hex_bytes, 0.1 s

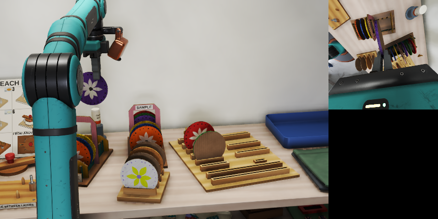R -235 408 1582, 0 100 0, 16 0 99, 5. Camera 716, -1 32 95, 100 3 0

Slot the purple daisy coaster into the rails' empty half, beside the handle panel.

8607E082D7FD80882EFFC
